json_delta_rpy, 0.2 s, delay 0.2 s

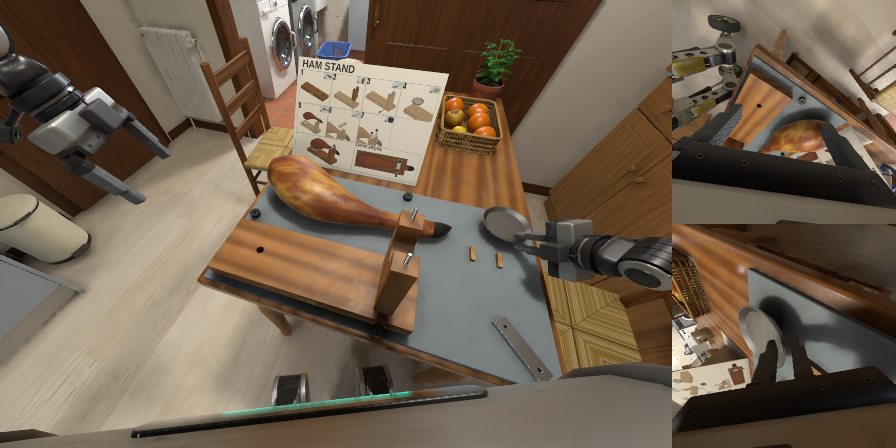R 365 -468 811, 67 8 -74, -74 -8 -67, 19. L 460 295 996, 0 -34 -94, 100 0 0, 110. Base. Head -5 53. Camera 114 -7 1267, 60 -5 -80, -9 -100 0

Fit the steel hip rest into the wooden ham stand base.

{"right": {"position": {"x": 0.2, "y": 0.0, "z": 2.3}, "grip": 0.00}}
